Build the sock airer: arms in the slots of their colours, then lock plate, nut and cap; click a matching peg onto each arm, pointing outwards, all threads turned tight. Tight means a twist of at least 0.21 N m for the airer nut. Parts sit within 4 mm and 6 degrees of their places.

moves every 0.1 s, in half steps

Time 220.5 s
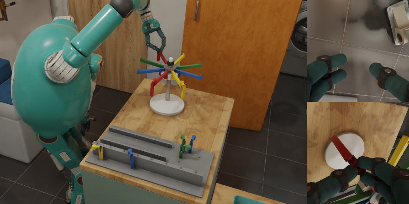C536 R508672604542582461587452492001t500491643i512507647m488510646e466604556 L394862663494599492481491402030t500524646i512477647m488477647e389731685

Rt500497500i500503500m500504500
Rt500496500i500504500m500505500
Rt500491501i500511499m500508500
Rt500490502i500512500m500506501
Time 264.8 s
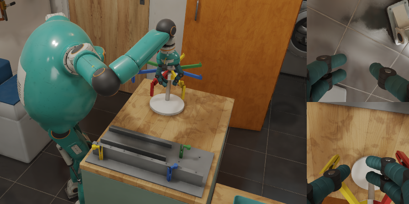C536 R518670522515599505404513526020t500481646i512518647m488518646e458639470 L376862673496599490507491401030t500524646i512477647m488477647e365731693

R524534419514598500500
R524536419514598500500
R522538419514598500500
R522540419514598500500e468514489
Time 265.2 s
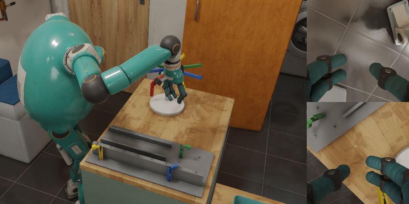C536 R523677504518598505446506584020t500481646i512518647m488518646e450643467 L376862673496599490507491401030t500524646i512477647m488477647e365731693

R524542419514598500500e476512492
R524546419514598500500e483508495
R524550419513598502500e491502497
R523554423511594504500e502498502
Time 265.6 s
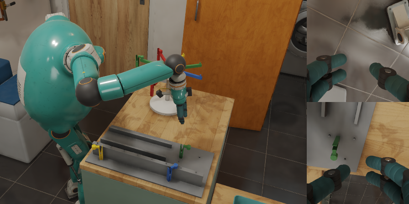C536 R529687487520598501516496599020t500481646i512518647m488518646e447645466 L376862673496599490506491401030t500524646i512477647m488477647e365731693

R521554435511580506500e513494504
R517552448509562507500
R511540470505538507500
R504528485503518506500
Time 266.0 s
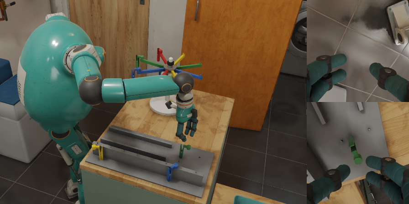C536 R533698476514599499559492580020t500481646i512518647m488518646e450644467 L376862673496599491507491401030t500524646i512477647m488477647e365731693

R501514496503506504500
hold
hold
hold
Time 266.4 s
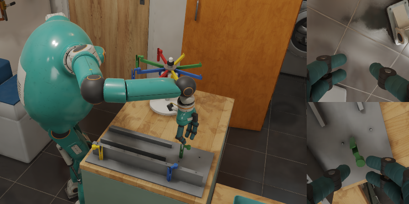C536 R533700475513599500561492579020t500481646i512518647m488518646e451643467 L376862673496599490507491401030t500524646i512477647m488477647e365731693

R504514501
R511530502
R510538500498502500500
R508536501t500504500i500496500m500497500
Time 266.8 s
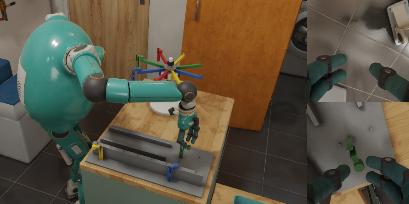C536 R535706475512599499562493578020t500481646i512518647m488518646e452643467 L376862673496599490507491401030t500524646i512477647m488477647e365731693

R504526501500500498500t500505500i500495500m500496500
R502516500t500505500i500495500m500496500
R502508500t500505500i500495500m500496500
Rt500505500i500495500m500496500
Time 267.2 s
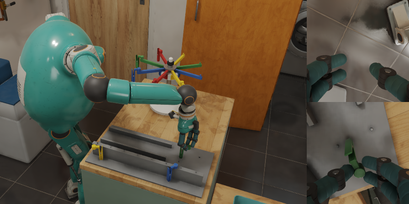C536 R535709475513599500562492578010t500487646i512513647m488515647e453642468 L376862673496599490507491401030t500524646i512477647m488477647e365731693

R500500500t500500499i500495500m500501500
Rt500499500i500495500
Ri500495500
Rt500501500i500499500m500499500
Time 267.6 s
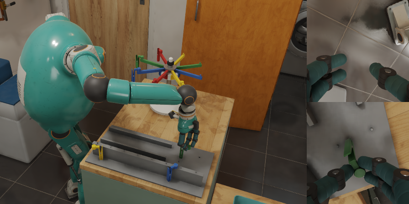C536 R535709475513599500562492578008t500486646i512508647m488516647e453642468 L376862673496599490507491401030t500524646i512477647m488477647e365731693

Rt500513495i500492496m500490497
Rt500522489i500485492m500482493
Rt500519490m500484493
Rt500520489i500484492m500482492
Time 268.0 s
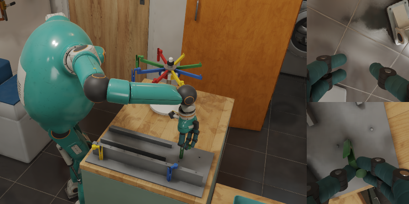C536 R535709475513599500562492578002t500490644i512506646m488514646e453642468 L376862673496599490507491401030t500524646i512477647m488477647e365731693

R500498500
R500484500
R501464504497498496500e491508495
R501436518490484488500e478512492
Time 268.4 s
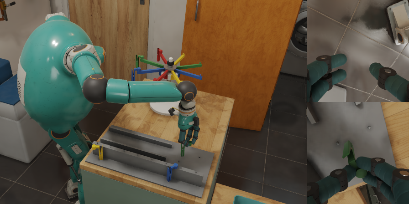C536 R535704476516599498560492580002t500490644i512506646m488513646e452643467 L376862673496599491506491401030t500524646i512477647m488477647e365731693

R504414536484466478500e470510491
R508406556480446479500e485504496
R515408573480430481500t500520488i500484491m500481491e502500502
R519418584480418487500t500522488i500483491m500480491e519492507
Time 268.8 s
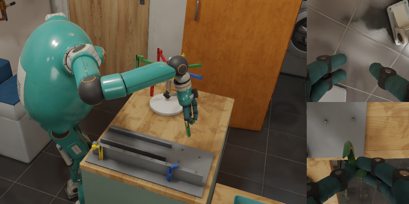C536 R538684489532595496520498598002t500490644i512506645m488513646e449644466 L376862673496599490507491401030t500524646i512477647m488477647e365731693

R520426590476412492500t500524485i500480489m500478489e532484511
R521432596477408494500t500526484i500479488m500476488e546478516
R521436600475406496500e553472523
R523444599475406498500
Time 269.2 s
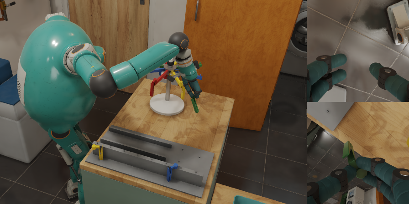C536 R542670510537593502454516587001t500491644i512506645m488513646e458640470 L376862673496599490506491401030t500524646i512477647m488477647e365731693

R523446599476404500500t500525485
R523448599476404500500
R524454601474404503500
R524458601474404503500e568454561
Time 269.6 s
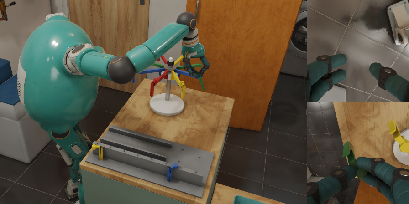C536 R546659532531595509409527532001t500491644i512506645m488513646e472631480 L376862673496599490507491401030t500524646i512477647m488477647e365731694

R524462601474404503500e563454568
R523464599476404502500e562456576
R525470599476404504500t500526484i500478488m500475487e564464586
R526470601479404506500e561468595
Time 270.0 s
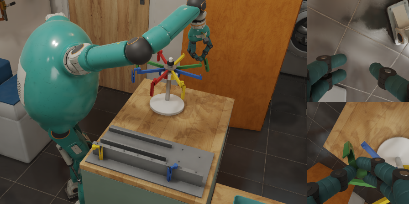C536 R550652554521597510411523461001t500491644i512506645m488513646e485622496 L376862673496599491507491401030t500524646i512477647m488477647e365731693

R524478601477404508500e559472607
R523486599480406512500e555478618
R522496594482410515500
R520510580485422521500
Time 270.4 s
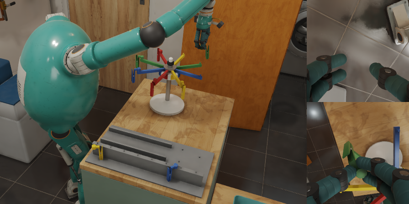C536 R554650574505600504454506411001t500491644i512506645m488513646e497618522 L376862673496599490507491401030t500524646i512477647m488477647e365731693

R517518562488438522500
R512526536491462520500
R507522515495484515500
R502512502497496509500
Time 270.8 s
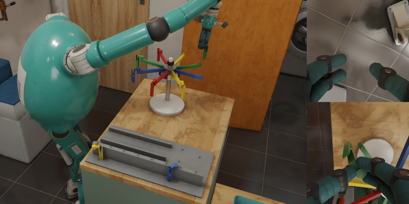C536 R556654581490600497477495403001t500491644i512506645m488513646e502621543 L376862673496599490507491401030t500524646i512477647m488477647e365731694

hold
R500500500
hold
R500504498
R501520492491506495500
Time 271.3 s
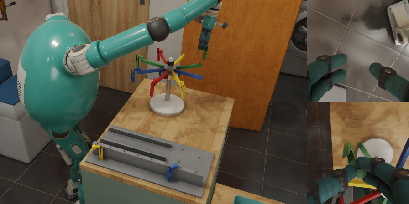C536 R556655581490599497477495403001t500491644i512506645m488513646e502621543 L376862673496599490507491401030t500524646i512477647m488477647e365731693

R502538487484512491500
R502544489
R501540496
R500536500500502500500
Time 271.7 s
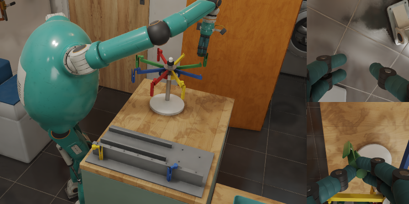C536 R556663579494599491471490405001t500491644i512506645m488513646e503623538 L376862673496599490507491401030t500524646i512477647m488477647e365731693

R500532500
R500526500500500500500
R500522500
R500516500
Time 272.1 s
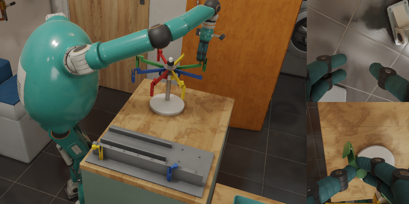C536 R556669579494599491471489405001t500491644i512506645m488513646e504626536 L376862673496599490507491401030t500524646i512477647m488477647e365731693

R500512500
R500510500i500479488m500474486
R500510500
hold
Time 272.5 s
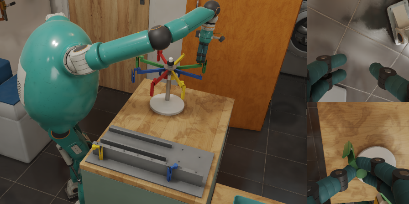C536 R556671579495599491471490405001t500491644i512505645m488513646e504626535 L376862673496599491507491401030t500524646i512477647m488477647e365731693

hold
hold
R500510498500500498500
R498516498501500496500
R498520498
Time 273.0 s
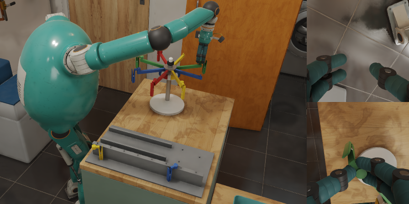C536 R556672579496600492471491405001t500491644i512505645m488512645e504626533 L376862673496599490507491401030t500524646i512477647m488477647e365731693

R500524498
R500526498
R500528498t500528482m500478490
hold
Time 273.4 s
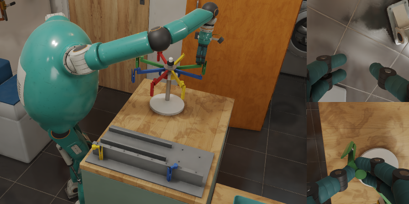C536 R556673579497600492470492405001t500490644i512504644m488512644e504627533 L375862673496599490507491401030t500524646i512477647m488477647e365731693

hold
hold
hold
R502512498
R502506498
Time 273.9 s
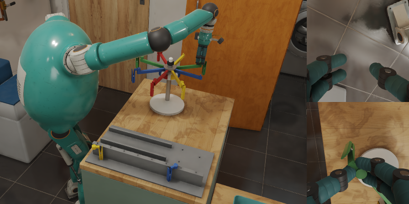C536 R556674579497600492471491405001t500491644i512505644m488512645e504627533 L375862673496599490507491401030t500524646i512477647m488477647e365731693

R502498498
R500494498
R500494498
Rt500525485i500481490m500478490
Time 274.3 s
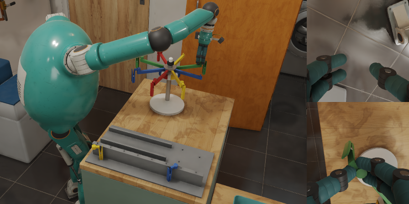C536 R556673579496600492471491405001t500491644i512505645m488513646e504627533 L376862673496599491507491401030t500524646i512477647m488477647e365731694

Rt500523487i500482491m500480491
R500498500t500526484i500480489m500477489
R500500500502502502500t500527483i500479488m500476488
R500500500505512503500
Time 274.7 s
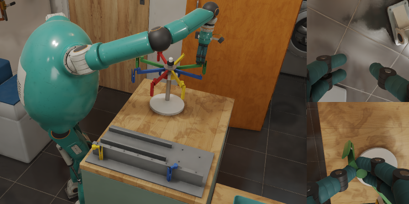C536 R556672579496600492470491405001t500491644i512505645m488513646e504627533 L376862673496599491507491401030t500524646i512477647m488477647e365731694

R502502500507520505500
R502502500505516503500
hold
Rt500522488i500482491m500480491
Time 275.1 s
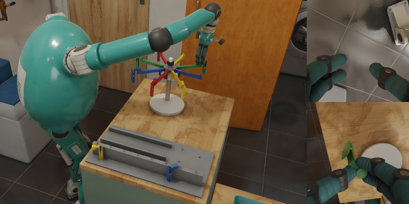C536 R556672579493600496461494408001t500491643i512505645m488513646e504627532 L376862673496599491507491401030t500524646i512477647m488477647e365731694

Rt500520490i500484492m500482492
Rt500523487i500482490m500479490
Rt500526484i500479488m500477488
Rt500527483m500476488
R500504500
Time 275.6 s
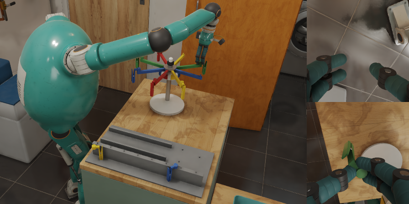C536 R556673579493600496461494408001t500491644i512505645m488513646e504627532 L376862673496599490507491401030t500524646i512477647m488477647e365731694

Ri500478488
R500502500
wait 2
R500500502498488498500
R498500502495480497500
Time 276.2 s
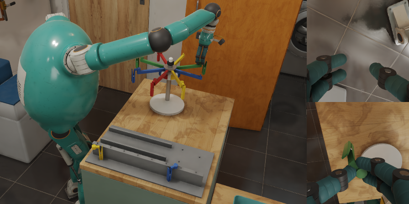C536 R556673579494600495464493407001t500491644i512505645m488513646e504628533 L376862673496599490507491401030t500524646i512477647m488477647e365731694

R498500502497484496500
hold
hold
hold
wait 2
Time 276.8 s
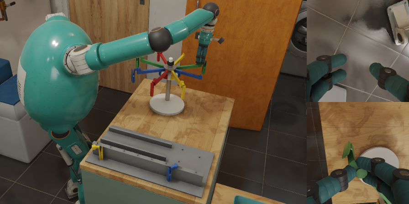C536 R556673579496600493470492405001t500491644i512505645m488513646e504627532 L376862673496599490507491401030t500524646i512477647m488477647e365731693

hold
hold
R500500498496510501500e497492509
R500500498494518501500
R500500500496514501500
